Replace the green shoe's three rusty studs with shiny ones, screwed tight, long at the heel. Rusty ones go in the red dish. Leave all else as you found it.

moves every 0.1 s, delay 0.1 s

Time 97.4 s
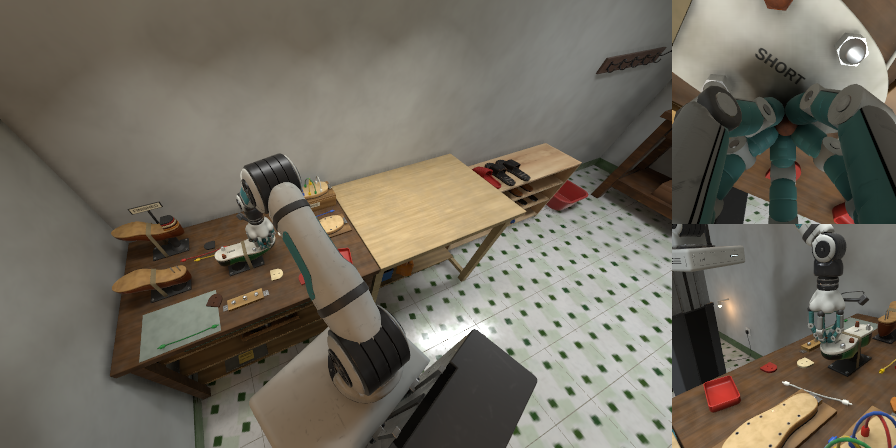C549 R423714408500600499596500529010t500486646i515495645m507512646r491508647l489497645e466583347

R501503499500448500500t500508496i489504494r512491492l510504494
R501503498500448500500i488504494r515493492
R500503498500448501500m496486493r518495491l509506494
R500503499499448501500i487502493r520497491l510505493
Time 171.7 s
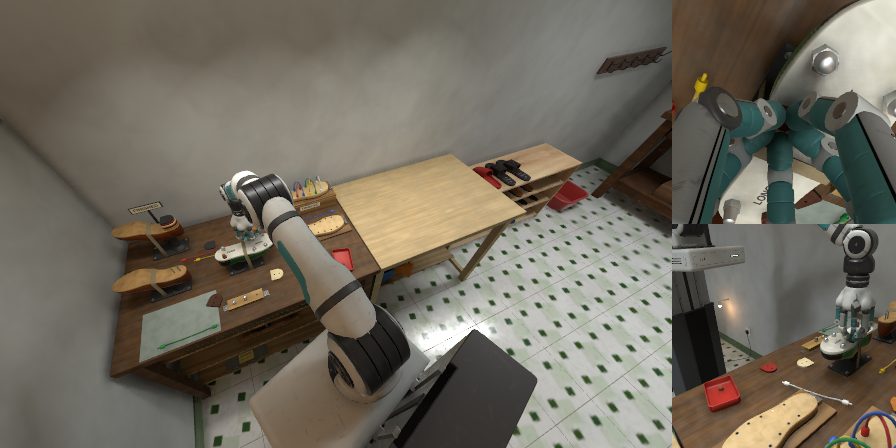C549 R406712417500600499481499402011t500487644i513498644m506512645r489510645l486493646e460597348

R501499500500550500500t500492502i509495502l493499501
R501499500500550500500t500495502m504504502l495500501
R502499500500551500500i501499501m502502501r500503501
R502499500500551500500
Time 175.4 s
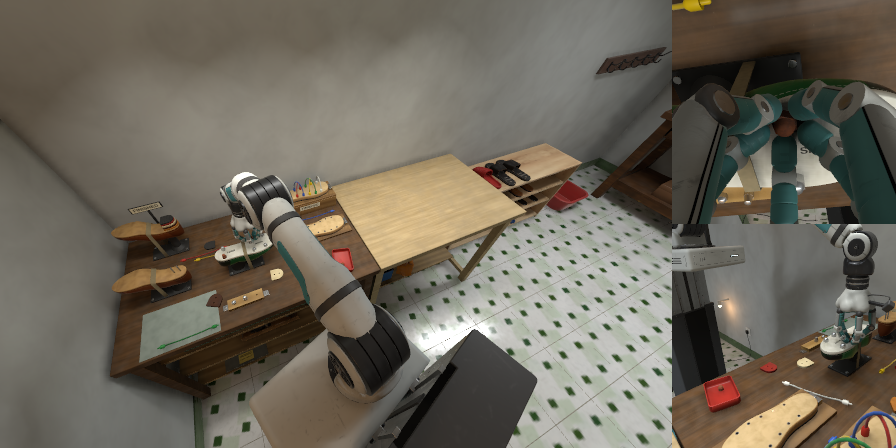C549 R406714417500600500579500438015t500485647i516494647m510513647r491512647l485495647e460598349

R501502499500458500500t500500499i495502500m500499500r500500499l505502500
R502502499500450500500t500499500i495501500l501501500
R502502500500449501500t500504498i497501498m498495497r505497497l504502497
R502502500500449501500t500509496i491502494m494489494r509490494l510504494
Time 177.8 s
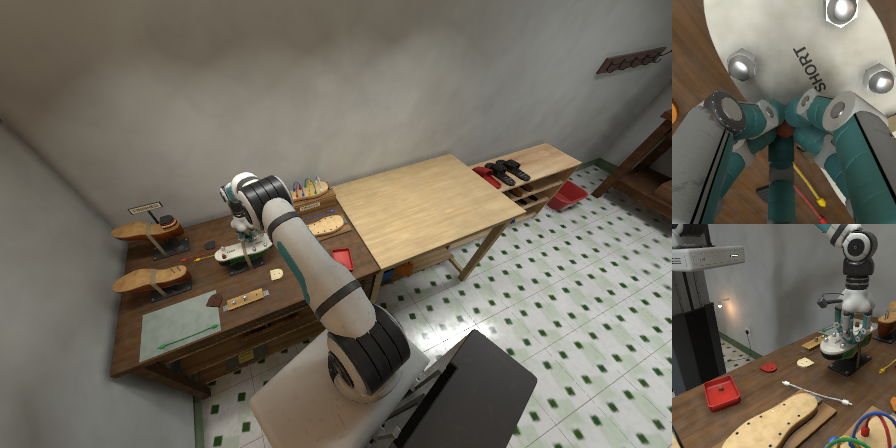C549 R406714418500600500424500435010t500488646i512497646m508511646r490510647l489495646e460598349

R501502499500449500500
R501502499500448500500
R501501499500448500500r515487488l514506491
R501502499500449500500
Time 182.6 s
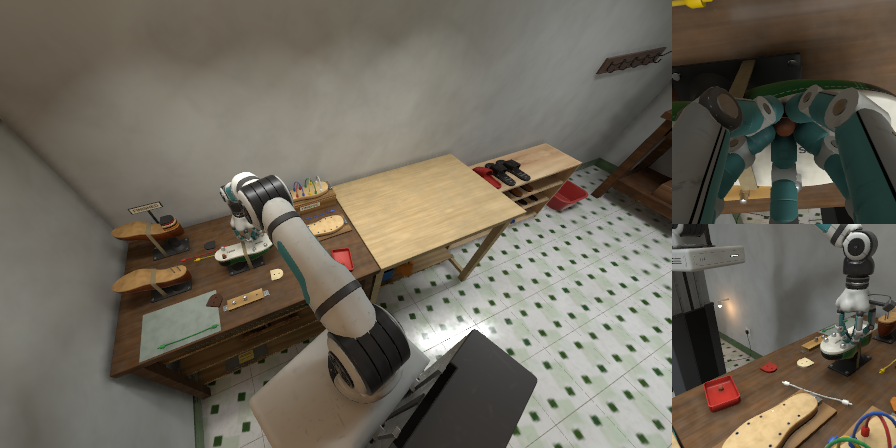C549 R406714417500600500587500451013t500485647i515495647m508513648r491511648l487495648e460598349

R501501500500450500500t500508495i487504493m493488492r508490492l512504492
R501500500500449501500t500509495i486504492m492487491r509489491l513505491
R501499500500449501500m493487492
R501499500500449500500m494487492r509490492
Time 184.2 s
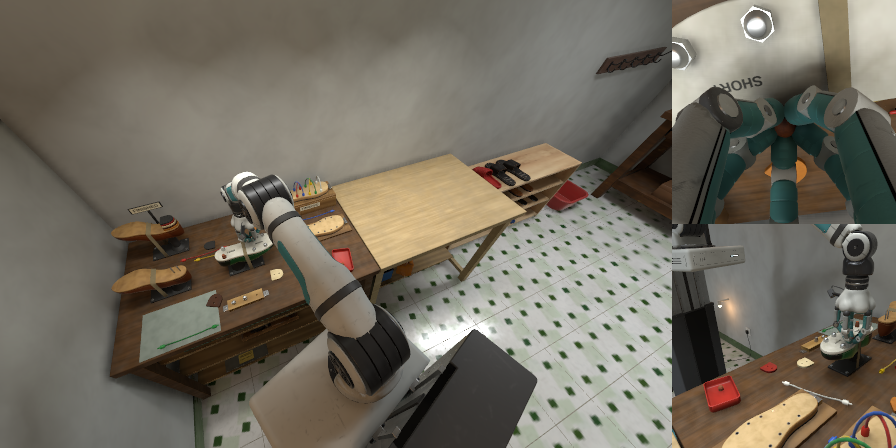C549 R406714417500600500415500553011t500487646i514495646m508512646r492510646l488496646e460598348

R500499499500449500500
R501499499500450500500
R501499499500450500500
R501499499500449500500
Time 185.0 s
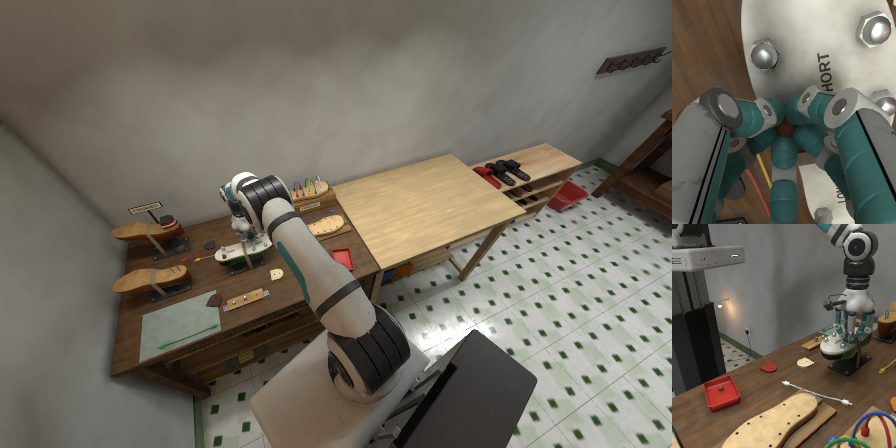C549 R406714417500600500446500416010t500487646i514495646m508512646r493510646l488496646e460598348

R502499499500450501500
R502499499500449500500
R502500499501449500500i488506493m495486492
R502500500500456500500
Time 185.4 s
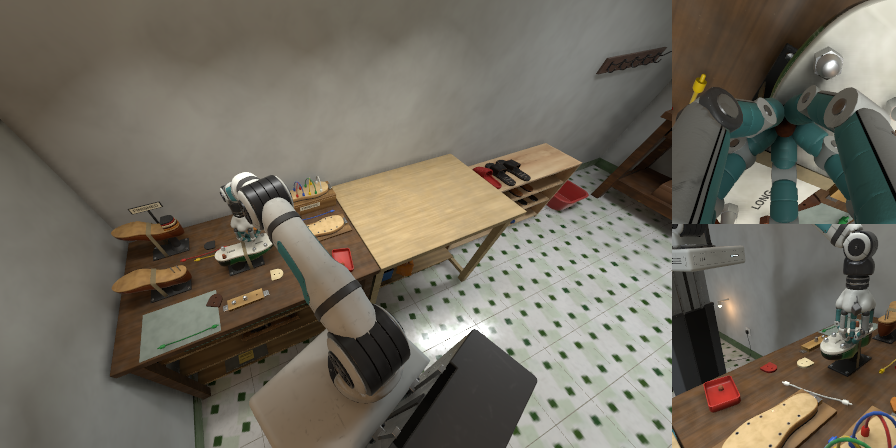C549 R406714417500600500521500402010t500487646i514495646m508511646r493510646l488496646e460597348

R502499500500475500500
hold
hold
Rt500507496i489505493m495488492r508491493l510505493
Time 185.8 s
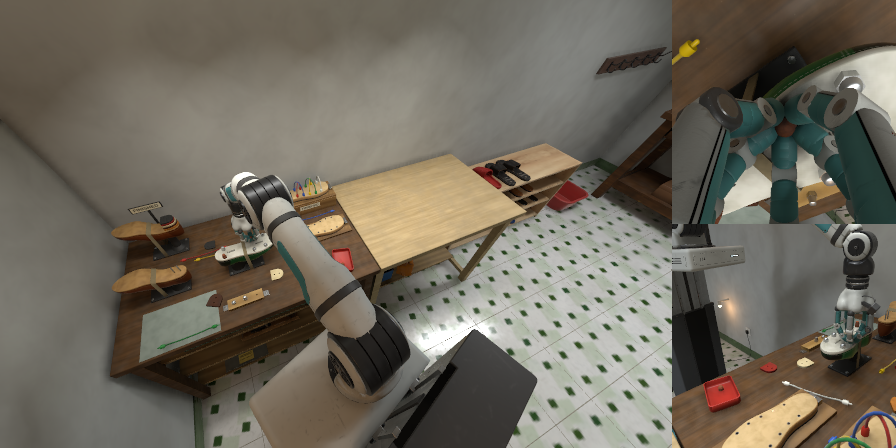C549 R406714417500600500542500409011t500487646i514495646m508511646r493510646l488496646e460598348

Rt500503498i495503497m498494497r504496497l505502497
Rt500499500i500500501m500500501r500501500l500500501
R501498500500505500500i501500500m500501500l499500500
R501499500500523500500m501500500r500501500
R501499500500541500500t500499499i501500499m501500499r500500499l499500499
R502499500500549500500t500498499i502500499m501501499r499501499l499499499
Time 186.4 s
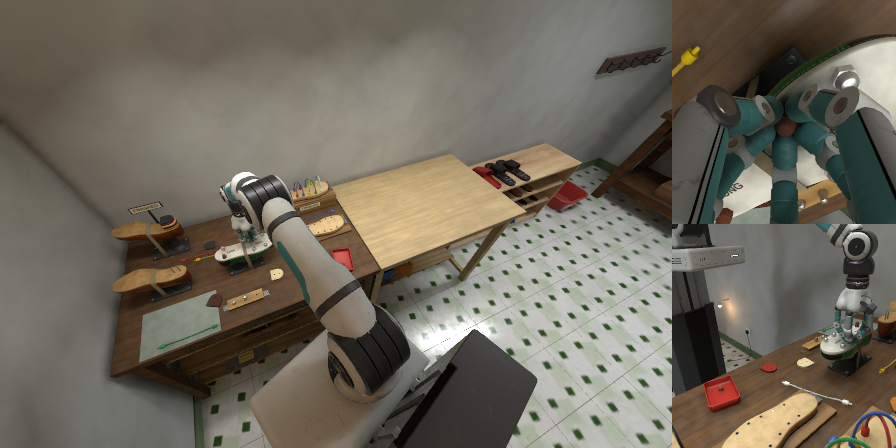C549 R406714417500600500519500402014t500485646i515494647m509513647r492512647l486496647e460598348

R502499500500550500500t500498500i502499500m501502500r498501500l498498500
R501499500500550500500i501500500m501502500r498501500l499498499
R501499499500550500500
R501499499500551500500r499501500l499500500
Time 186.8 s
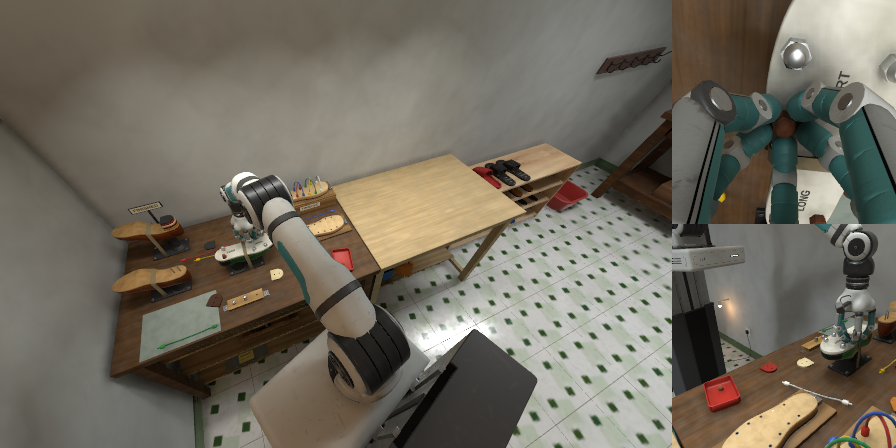C549 R406714417500600500445500416018t500483646i517494646m510514646r490514646l484494646e460598348

R501498500500551500500
R501498500500550500500l498500500
R501499499500550500500t500499500l499500500
R501499499500551500500
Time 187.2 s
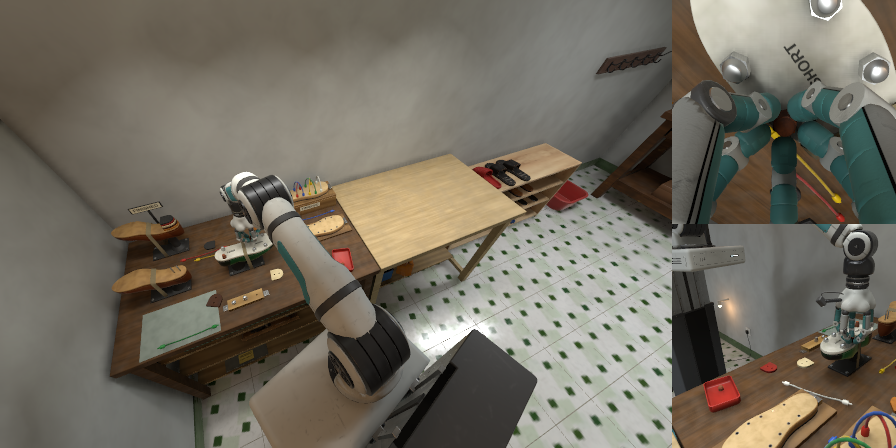C549 R406714417500600500402500479019t500482646i517494646m510515646r490514646l483494646e460598348

R501499500500551500500
R501499500500550500500i501500500
R501499499500550500500
R501499499500551500500
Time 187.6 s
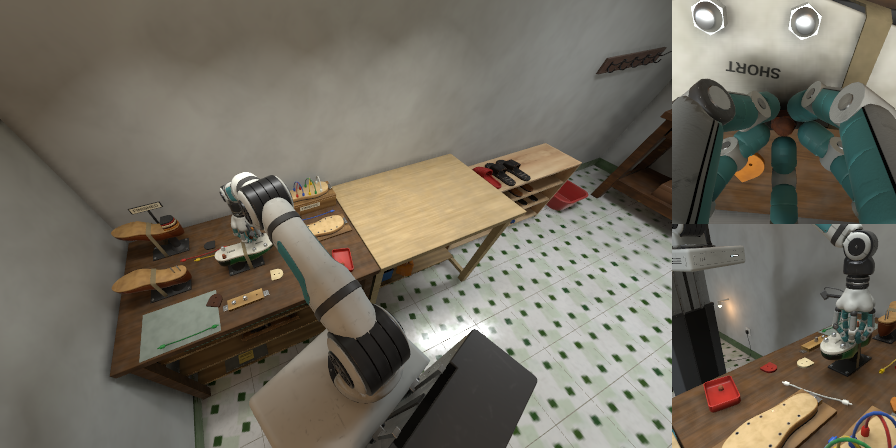C549 R406714417500600500415500553020t500482646i517494646m510515646r489515646l483494646e460598348

R502499500500551500500
R502499500500550500500
R501499499500550500500
R501499499500550501500
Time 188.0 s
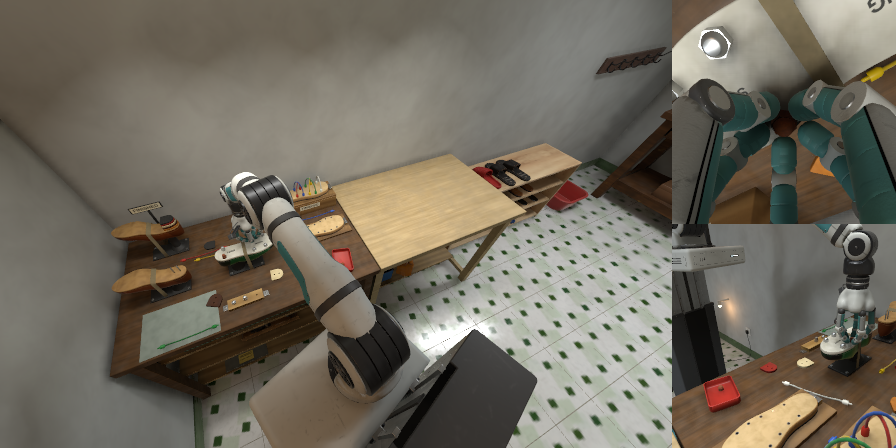C549 R406714417500600500477500597020t500482646i518494646m510515646r489515646l483494646e460598348

R501499500500551501500
R501499500500551500500
R501499500500550500500
R501499499500550500500
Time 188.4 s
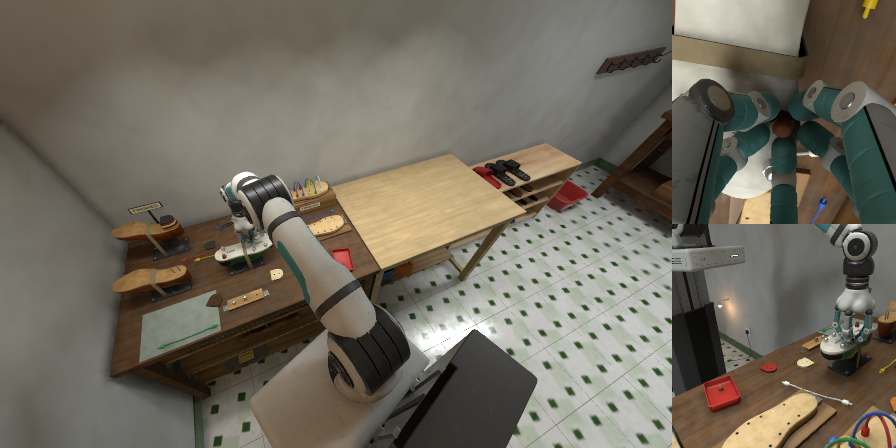C549 R406714417500600500552500586020t500482646i518494646m510515646r489515646l483494646e460598348

R502499499500551500500
R501499500500551500500
R501498500500550500500
R501499499500550500500
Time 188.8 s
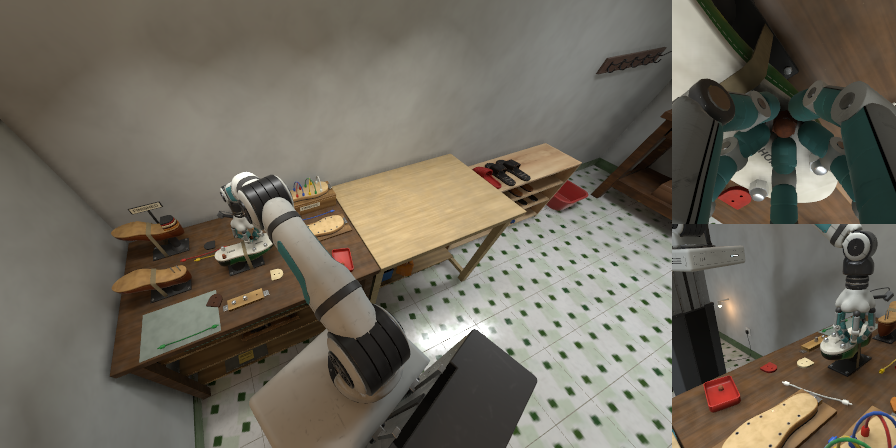C549 R406714417500600500597500525020t500482646i518494646m510515646r489515646l483494646e460598348

R501499499500550500500
R501499500500551500500
R501499500500546500500t500501500i499500500m499499500r501499500
R502499499500526500500t500504500i496501500m498496500r503496500l503501500
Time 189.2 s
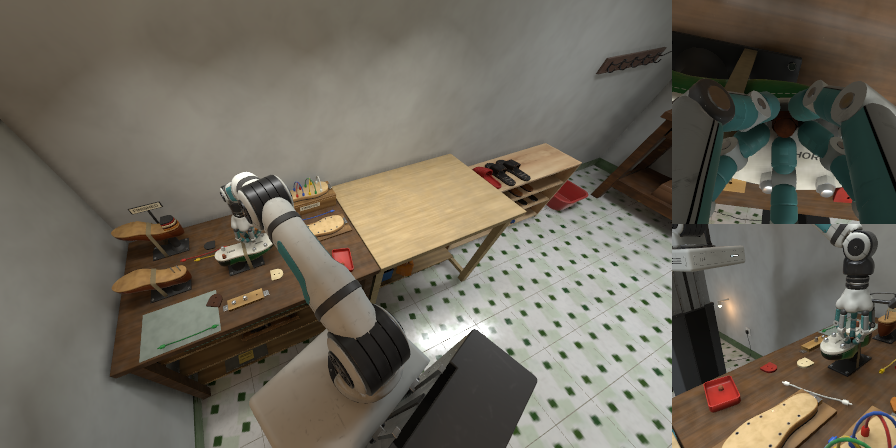C549 R406714417500600500587500450020t500482646i518494646m510515646r489515646l483494646e460598348

R501499499500508500500
R501499500t500504501m497496500r503496500l504501501
R501500500500494500500t500504500i496501500m498498500r500499499l504501500
R501500500500475500500t500499500m500500499r500500499l499500500
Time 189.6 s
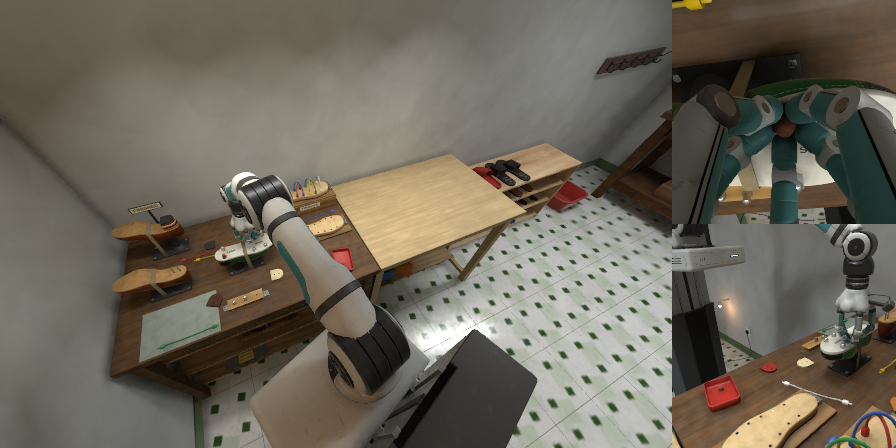C549 R406714417500600500579500439014t500485647i515495646m509512647r491512647l485495647e460598349

R501500500500458500500i498501500m500500499l499500499
R501500499500451500500t500505498i496501498m496494497r505494497l506502497
R501499499500449500500t500510496i491502494m493490494r508489494l512504494
R501499499500449501500t500512495i487503492m491487492r510487492l515505492
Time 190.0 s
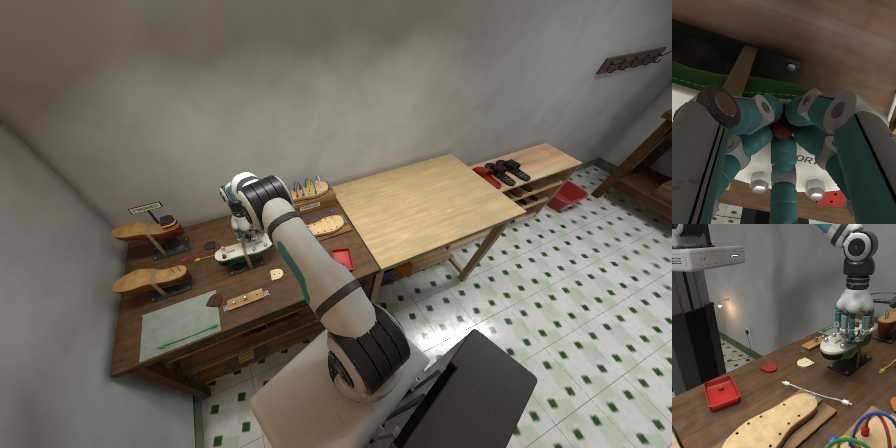C549 R406714417500600500600500497012t500486647i514497647m508512647r491512647l486495646e460598348

R501499499500450501500t500511494i487503492
R501499499500450500500
R501499500500449500500
R501499500500449500500l513504493
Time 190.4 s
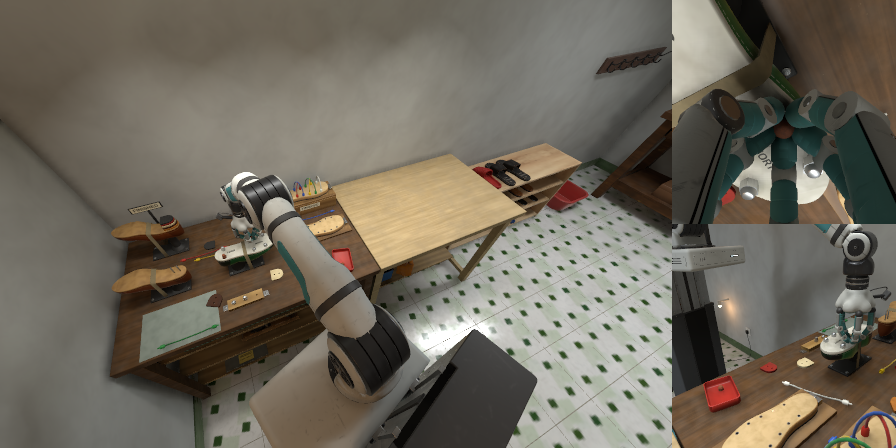C549 R406714417500600500573500568011t500486647i513498646m507511646r492511647l487496646e460598348

R501499500500450500500
R501499499500450500500
R501499499500449501500
R501499500500449501500
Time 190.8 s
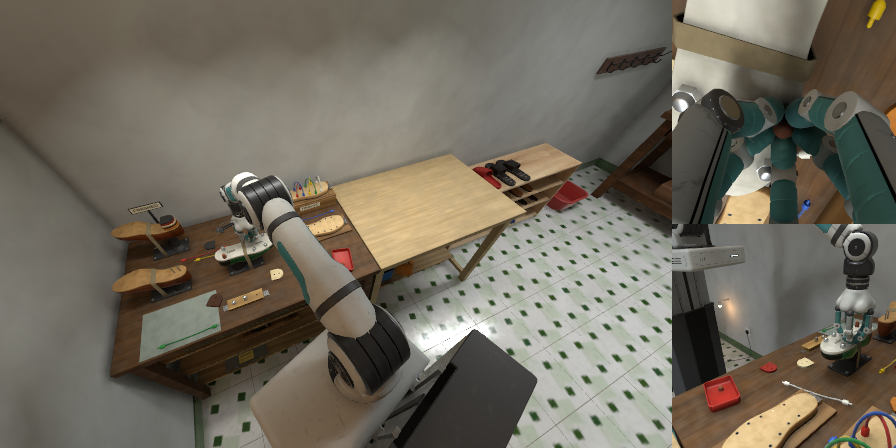C549 R406714417500600500505500600011t500486647i513498646m507511646r492511647l487496646e460598348

R501499500500449500500
R501499500501449500500
R501499500501450500500i488501493m493487492
R501499499500450500500
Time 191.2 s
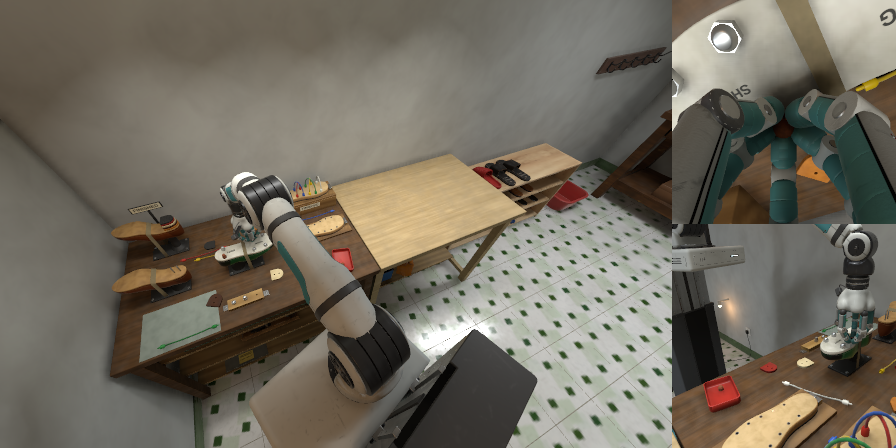C549 R406714417500600500433500574011t500486647i513497646m507511646r492511647l487496646e460598348

R501499499500449500500
R501499500500449500500
R501499500500450500500
R502499500500450500500
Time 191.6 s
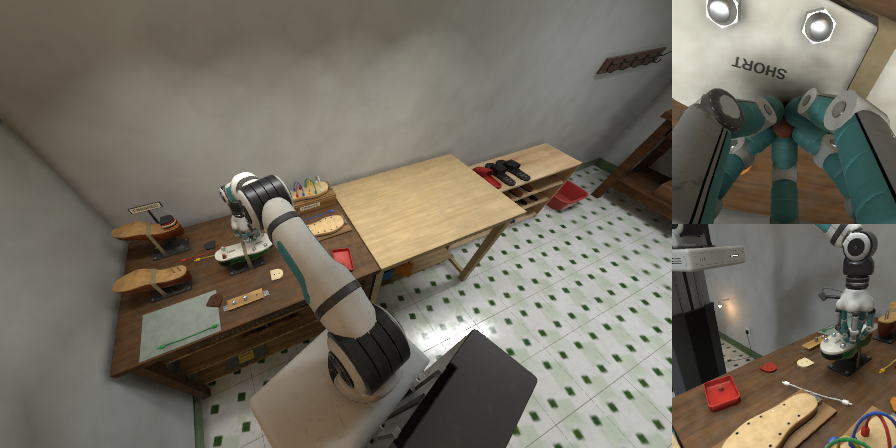C549 R406714417500600500400500506010t500486647i513496646m508510646r493511646l487496646e460598348

R502499499500450500500
R501499499500449500500
R501499500500449500500
R501499500500450501500t501512493i488503493m491489491l513502492
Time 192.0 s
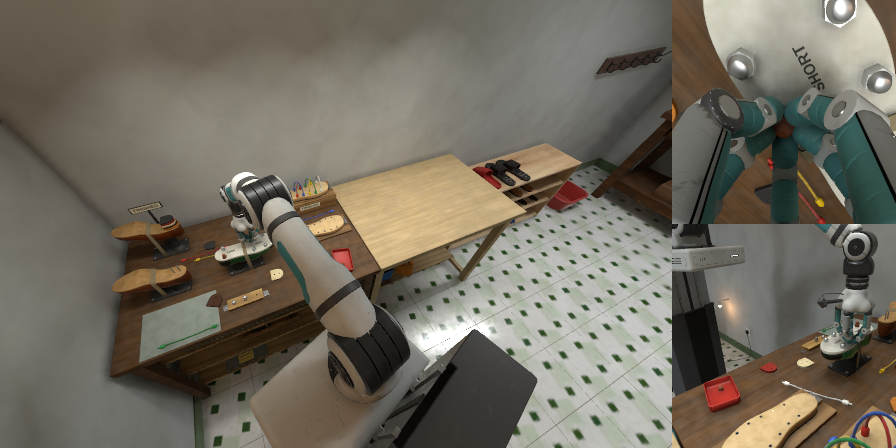C549 R406714417500600500425500434010t500486647i513496646m508510646r493511646l487496646e460598348

R501499499500450501500
R501499499500449500500
R501499500500449500500
R501499500500450500500
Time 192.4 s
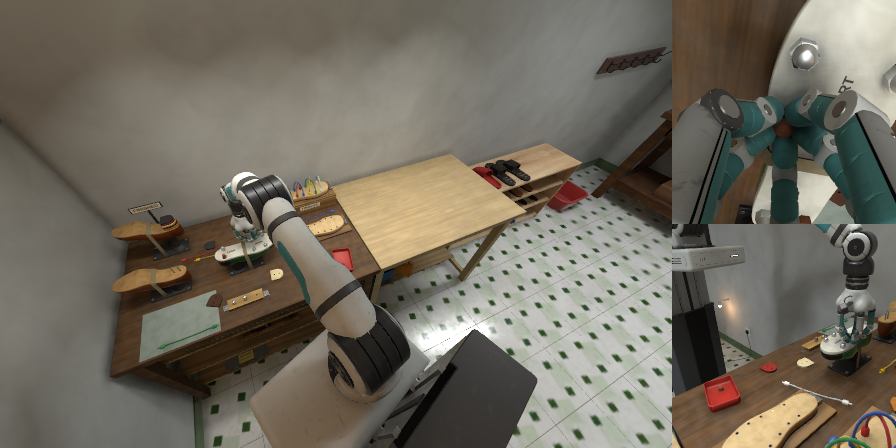C549 R406714417500600500492500400010t500486647i513497646m508510646r493511646l487496646e460598348

R501499500501456500500
R501499499501475501500
hold
hold
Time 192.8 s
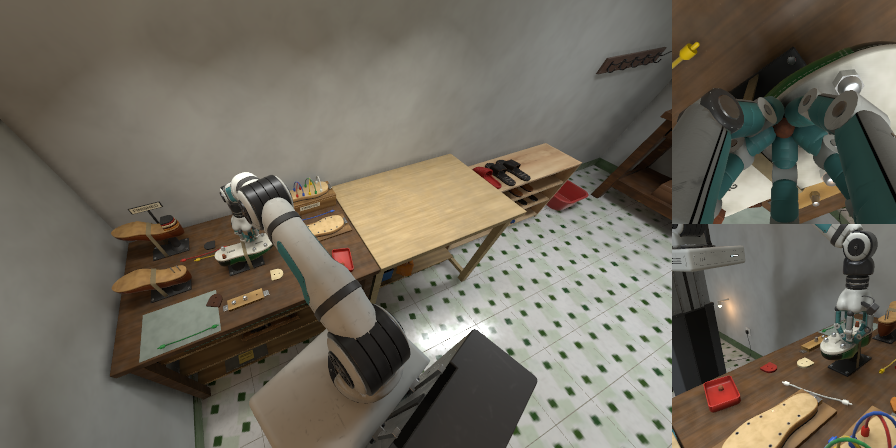C549 R406714417500600500542500409010t500486647i513497646m508510646r493511646l487496646e460597348

R501496500
R502491500
R507480499
R516472498499502500500t501512493m491488492r507488492l513501493
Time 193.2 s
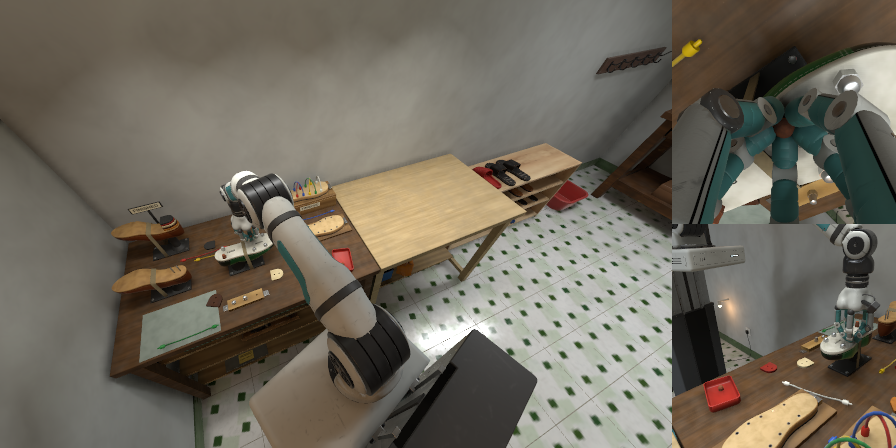C549 R407711417499600500542501409010t500486647i513497646m508510646r493511646l487496646e461594348

R532474498500504500500t501512493
R547484497500506499500t501512493
R554494496499507499500t501512493l513502493
R554501496499508500500t501512493
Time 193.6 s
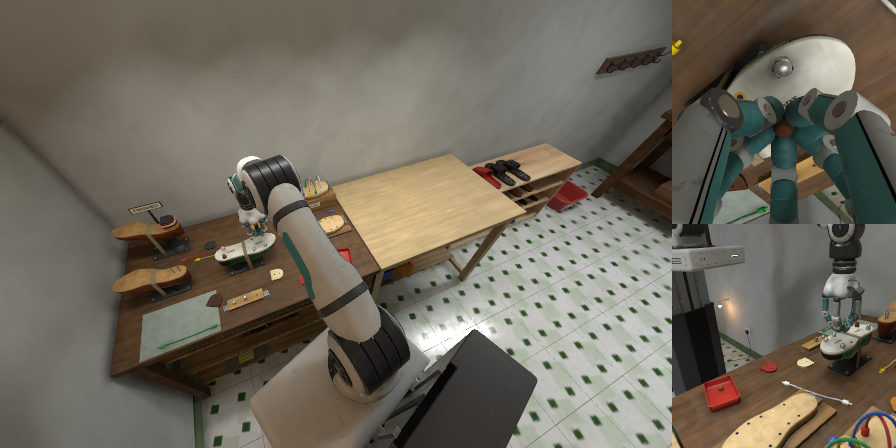C549 R422702416500600500535500406010t500486647i513497646m508510646r493510646l487495646e470579347

R554505496500508500500t501512493
R554506496500508500500t501513493
R554509496500509500500t502513493
R554511496500509499500t502513493
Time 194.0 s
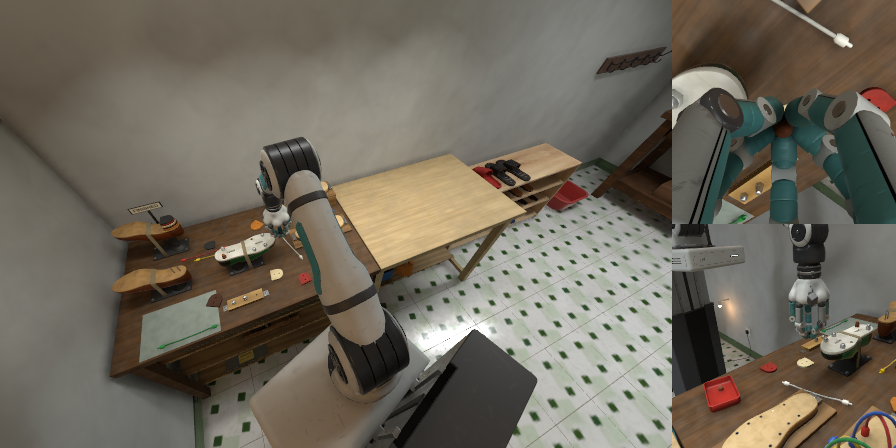C549 R446705415499600500523500403010t500486647i513497646m508510646r492510646l487495646e481572348

R553513496500509499500t502513493
R552515496500510500500t502513493
R552516496500510500500t502513493r507489493
R552516496500510499500t502513493
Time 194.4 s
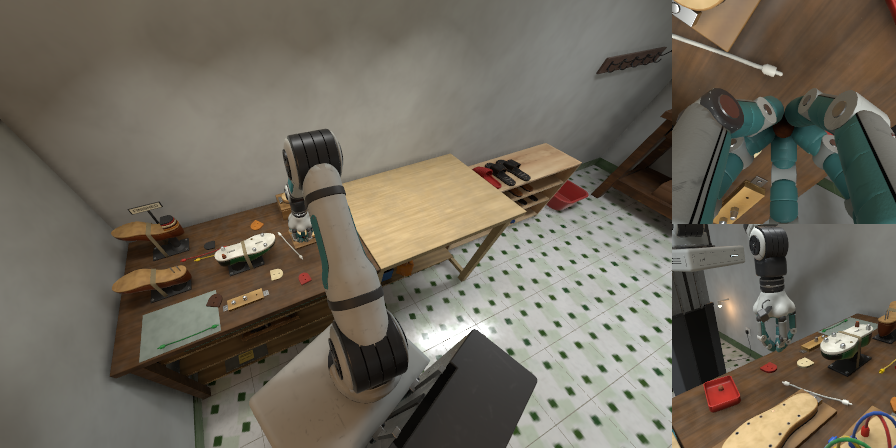C549 R469712413499600500508500400010t500486647i513497646m508510646r492510646l487495646e491571351

R551516496500510499500t502513493m492488492
R550516495500510500500t502513493
R547514496500510500500t502513493
R541512497500509499500t502513493
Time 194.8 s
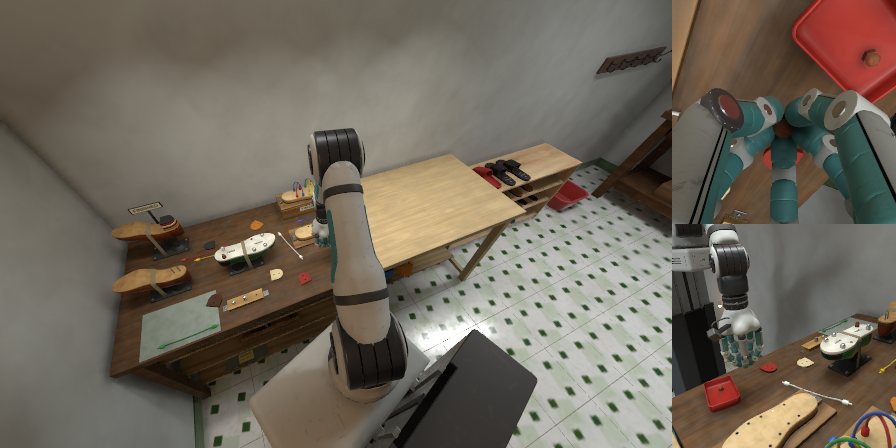C549 R491719411499600500493500400010t500486647i513497646m508510646r492510646l487495646e502573354

R531509497500507499500t502513493
R522506497500504500500t502513493i489502494
R512503498500502500500t502513493
Rt502513493
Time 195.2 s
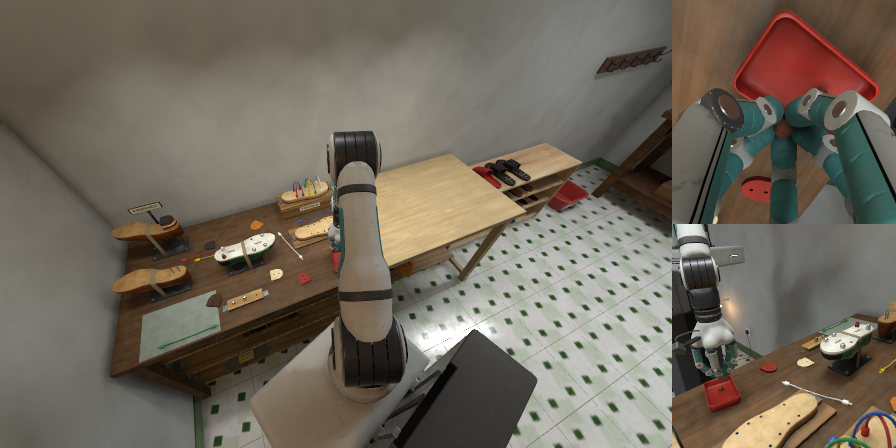C549 R504723411499600499483499401010t500486647i513497646m508510646r492510646l487495646e507575356

Rt502513493
Rt502513493
Rt502513493
Rt502513493
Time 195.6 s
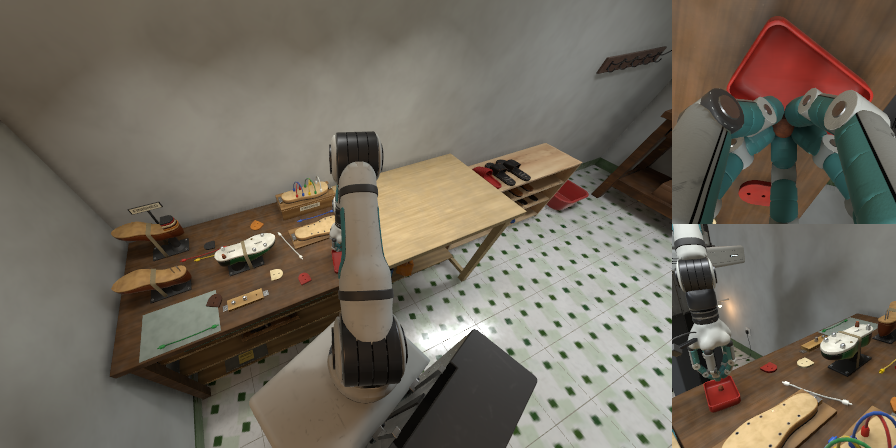C549 R504723411500600499483499401010t500486647i513497646m508510646r492510646l487495646e507575356

R500505499t502513493
R500515499t502513493
R500523499501500500500t502513493
R500527499t502513493
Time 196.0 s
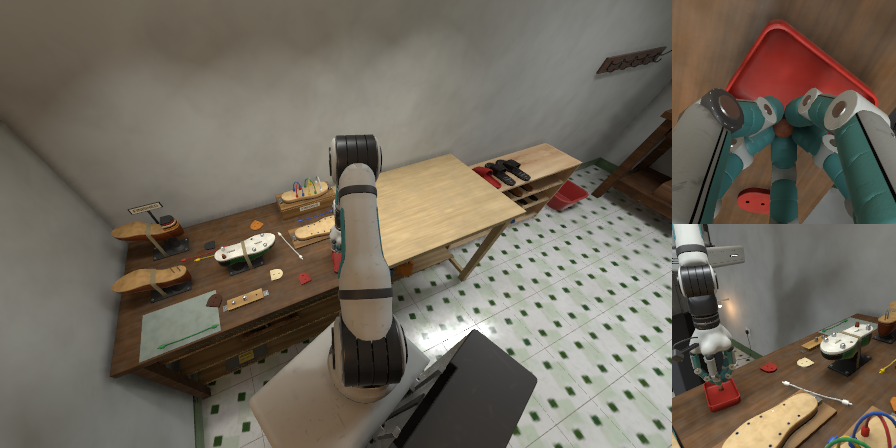C549 R504729411500600500483500401010t500486647i513497646m508510646r492510646l487495646e507579359

R500525499t502513493
R500520499t502513493
R500513499t501507496i494501497m496494496r504495496l506501496
Rt500500499i499500500m500499500r500499500l501500500
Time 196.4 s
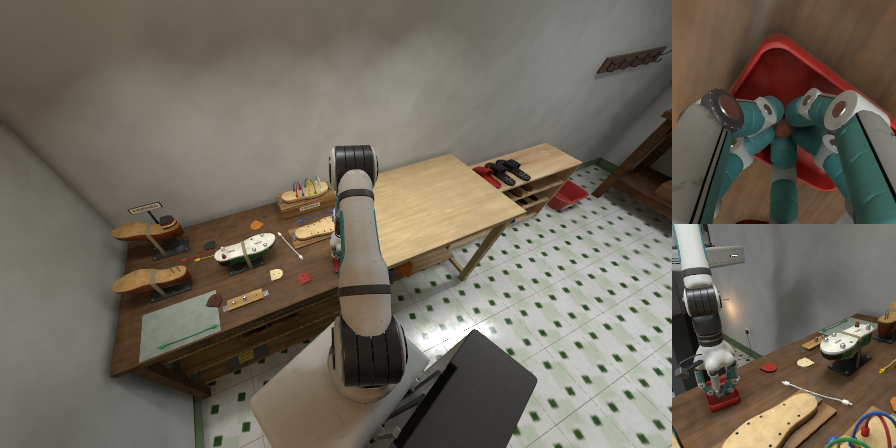C549 R504739411500600500483500401011t500486647i513497646m508510646r492510646l487495646e507586362

Rt500499500i501500500m500501500r500501500l499500500
Rm500501500
Rt500500499i501500499m500501499r500501499l499500499
Rt500499499m501501499r499501499
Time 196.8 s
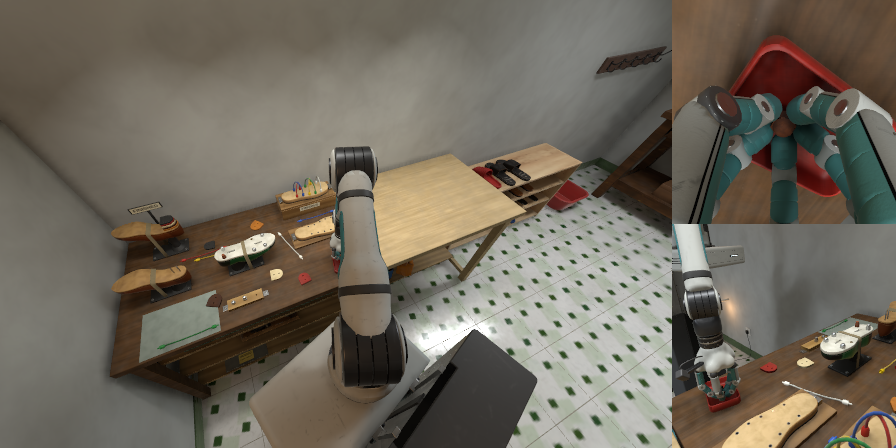C549 R504739411500600500483500401014t500484647i515496646m509512647r492512647l485495647e507587362

Rt500497500i503499500m502502500r498502500l497498500
Rt500497500m502502500r498502500l498499500
Ri502499500r498502500
Ri500499500m501501500
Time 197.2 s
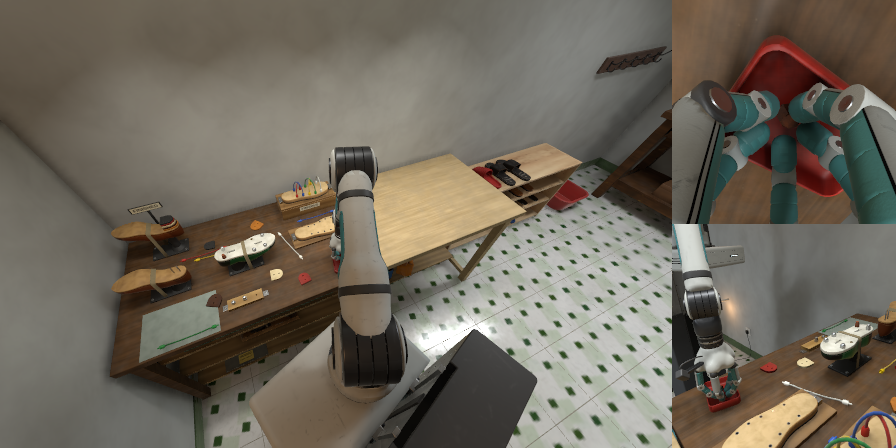C549 R504739411500600500483500401020t500481647i518496646m511514646r490514646l483494646e507587362

R500491499t500501500m500501500
R500477499t500501500l499501500
R500467499
R501466498
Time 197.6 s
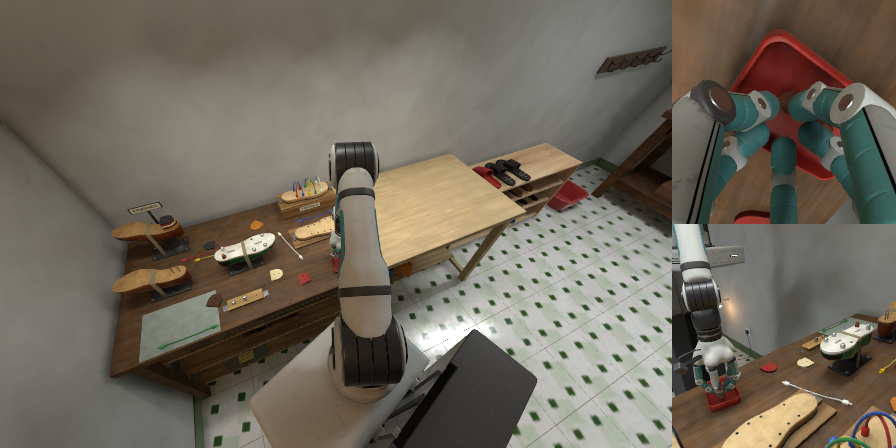C549 R504731411500600500483500401020t500481647i517495646m511514646r489515646l483494646e507580359

R501475498
R500489499
hold
R500499500
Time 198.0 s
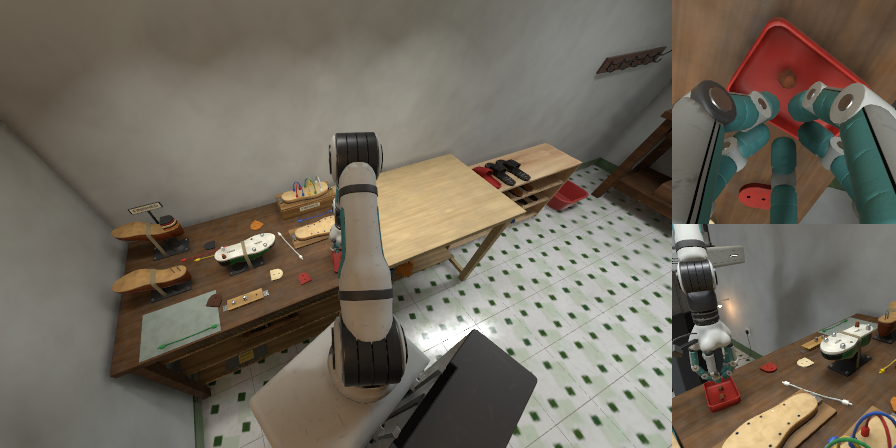C549 R504724411500600500483500401020t500482647i517495646m511514646r489515646l482495646e507575357

hold
Rt500496502i505498503m502503502r498503502l495498502
Rt500479506i525491507m512517506r488517506l474491507
Rt500455506i559480503m527538506r473538506l439480503
Rt500440499i575475490m535548500r465548500l421474488
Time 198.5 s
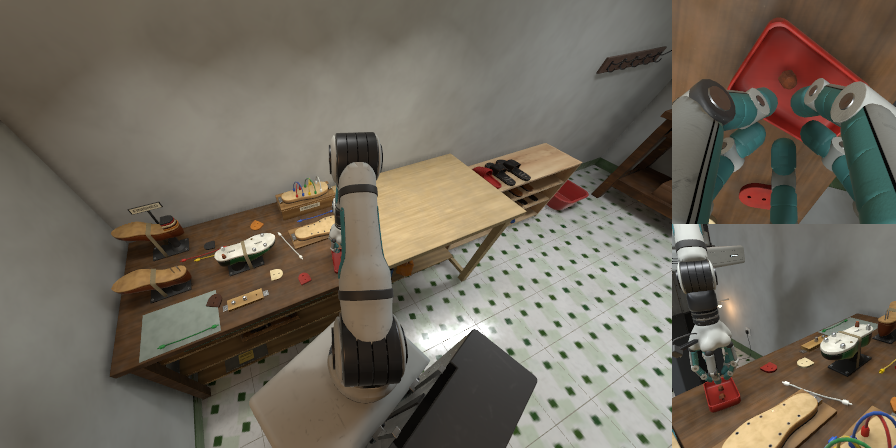C549 R504724411500600500483500401043t500469651i531490652m517523650r483524650l468490651e507575356

Rt500452494i563480483m531543494r469543494l438480482
Rt500471493i543486478r481526493l465489483
Rl486495490
Ri512496490l488496490
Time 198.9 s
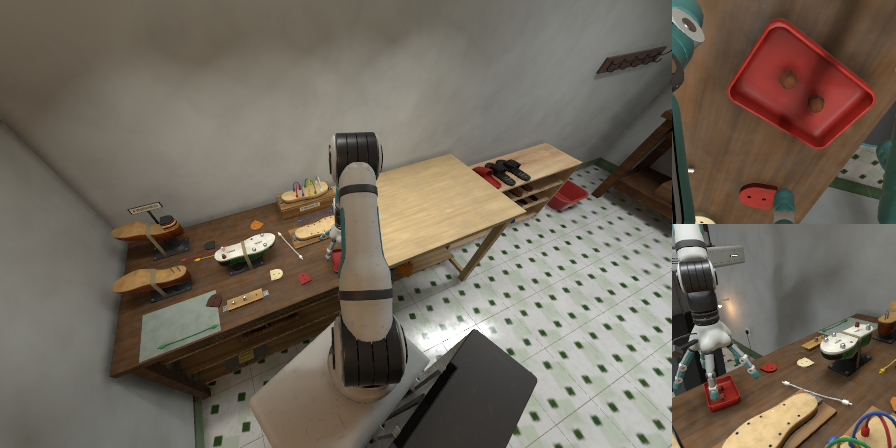C549 R504724411500600500483500401158t500412647i604466636m551570648r449570648l397467637e507575356

hold
hold
hold
R490499493500498500500t500506500m498497500r502497500
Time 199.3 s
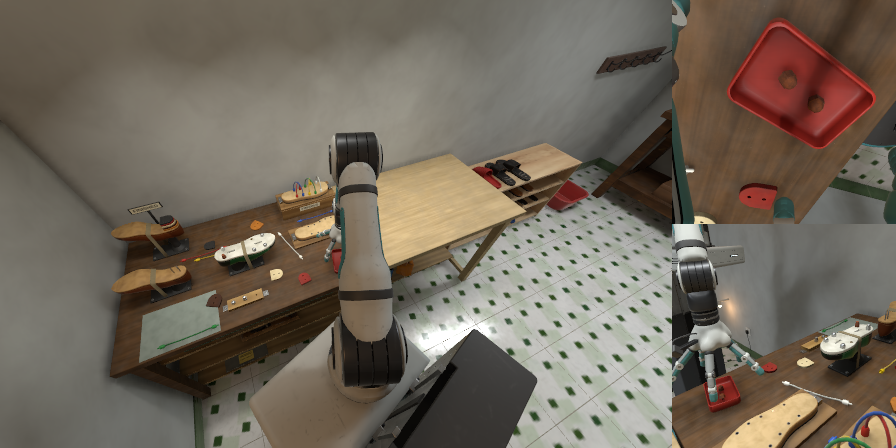C549 R504724411500600500483500401158t500410646i612463629m553573646r447572647l388463630e507575356

R477499487500495500500t500510500m496494500r504494500
R466499482500492500500t500512500m494492500r506492500
R459499478500490500500t500510500m494491500r506492500
R455499475500488500500t500507500m494491500r506492500
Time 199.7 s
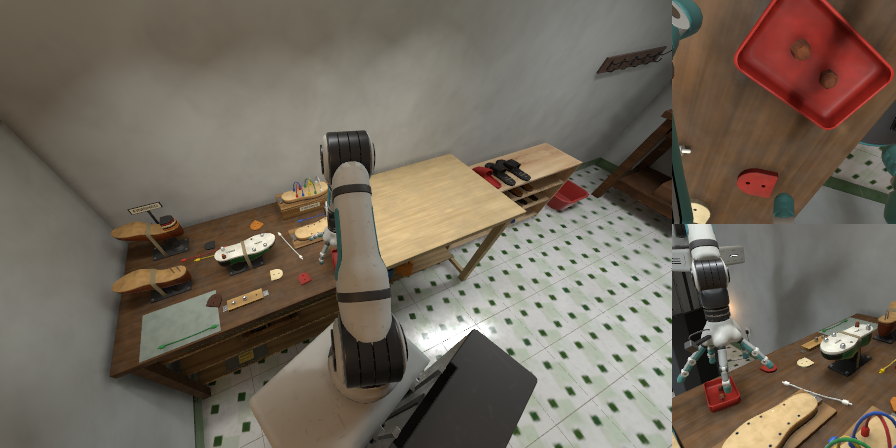C549 R492724405500600500492500400144t500421647i612463629m547565647r453565647l388463629e499573354

R454499475500488500500t500505500m494491500r506492500
R454499475500488500500t500505500m493491500r507491500
R454499476500488500500t500505500m493491500r507491500
R455499476500488501500t500506500m493491500r507491500
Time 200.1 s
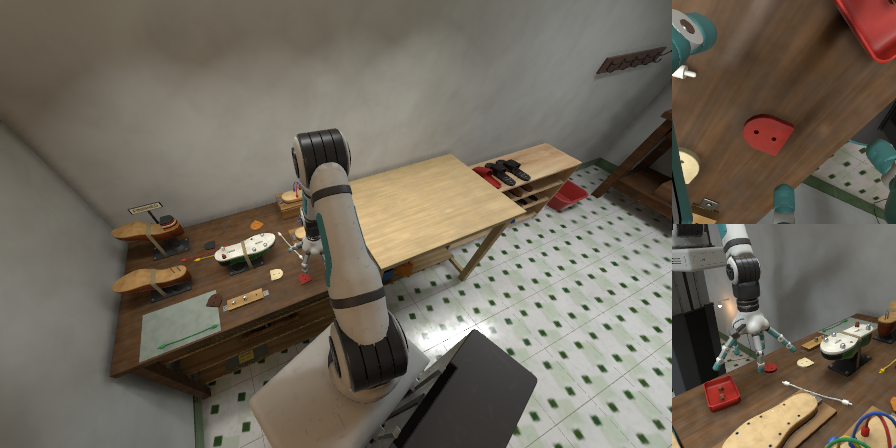C549 R472724394501600500511500401121t500429647i612463629m540554647r460555647l388463629e486571349

R455499476500488501500t500507500m493491500r506491500
R455499475500487500500t500508500m493490500r506491500
R455499475500487500500t500508500m493490500r507491500
R455499476499488501500t500509500m493490500r507490500
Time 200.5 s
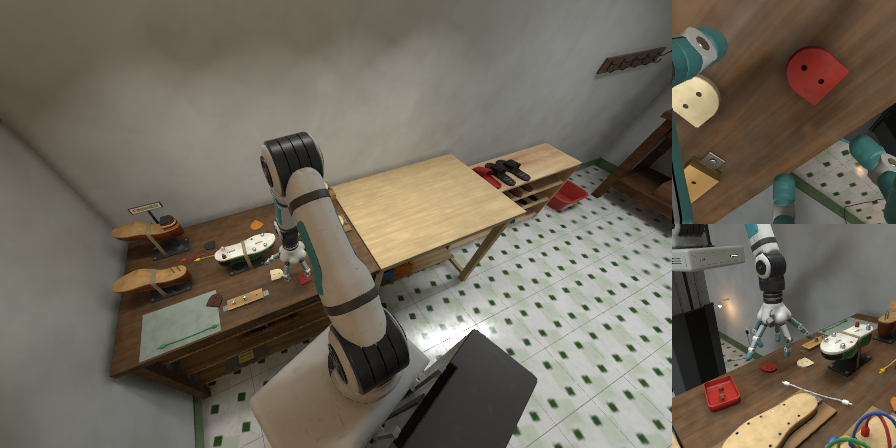C549 R451724384501600501530500405098t500438647i612463629m531543647r468544647l388463629e473571343

R455500476499488501500t500508500m493490495r507490496
R455500476500488501500t500509500m493490491r507490492
R455499476500488501500t500509500m493491488r507491489
R455499477500489501500t500510498m494492490r506492489
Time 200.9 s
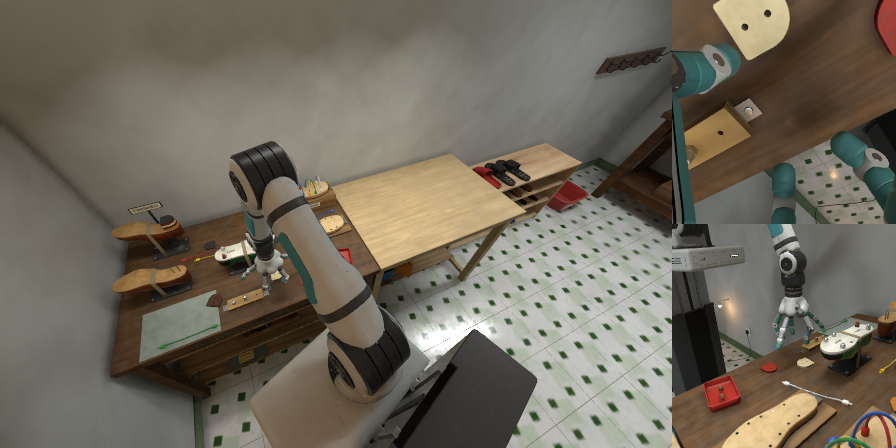C549 R431724373500600500548500412069t500448647i612463629m522530640r477532641l388463629e462572335

R455499476500489500500t500511494m494492494r506492493
R455499476500489500500t500511491m494492498r506492497
R456500477499490501500t500511489m494491499r506491499
R461501480499491501500t500510492m497496500r503496500
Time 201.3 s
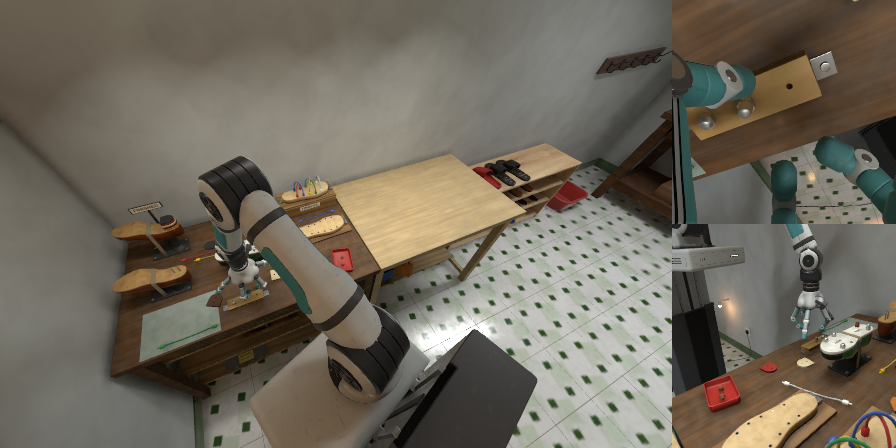C549 R410724363501600501562500421044t500463639i612463629m515521633r484522633l388463629e452576328

R467503483500492501500t500510495m497496500r503496500
R477507487500495501500t500508498r502497500
R487509492500497501500t500507499r502497500
R495506497t500505500
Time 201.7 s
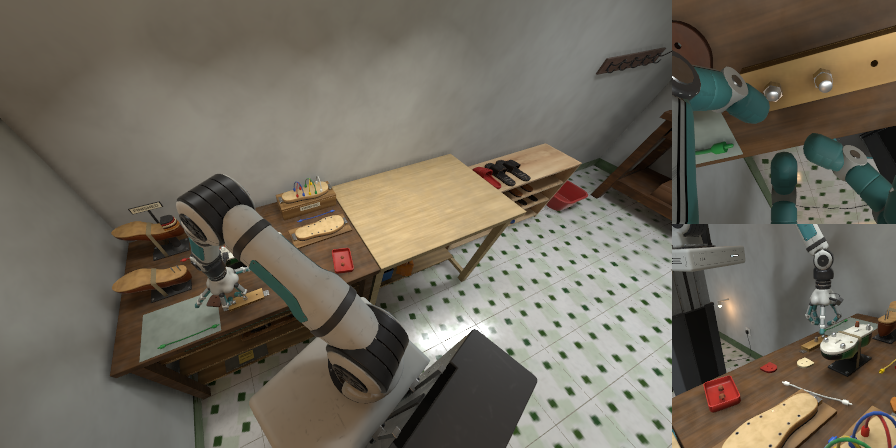C549 R397727356500600500569500428028t500474633i612463629m512516633r488517633l388463629e446581324

hold
Rt500502499i499500501m499498499r502498499l501500501
Rt500501500i501500500m500499500r500499500l499500500
Rt500501499r501499499
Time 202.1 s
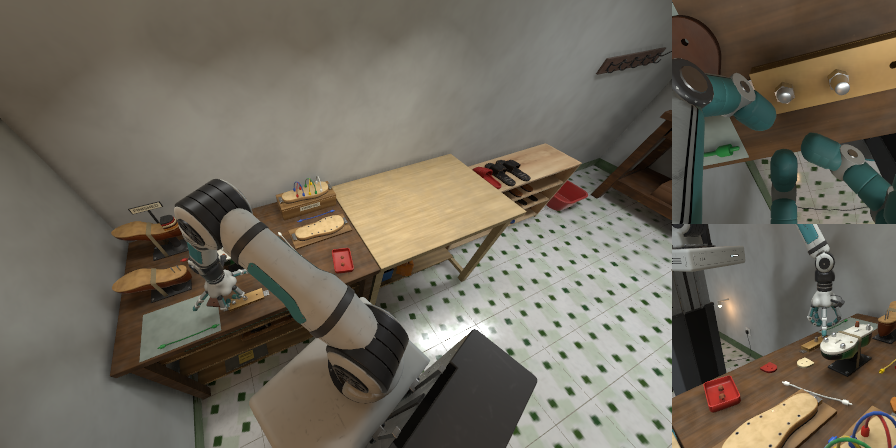C549 R396728356500600500570501429023t500478632i612463629m511515632r489515633l388463629e446581324

Rt500503498i498501502m499498498r501498498l502501502
Rt500500501i499500500m500501500r500501500l501500500
R502499501t500501501
hold
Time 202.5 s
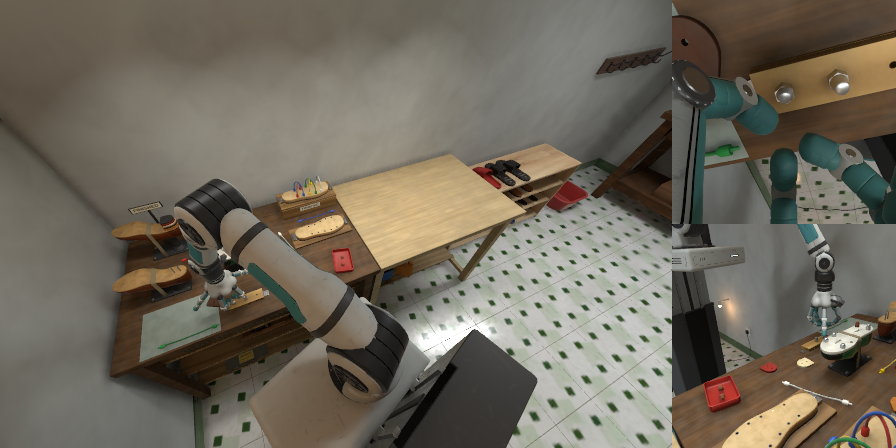C549 R396728356500600500570501429022t500480633i611464630m511515632r489515632l389464630e446581324

Rl499500499
Rt500501500i500500501l500500501
hold
R501504499i500500501l500500501
R501514499
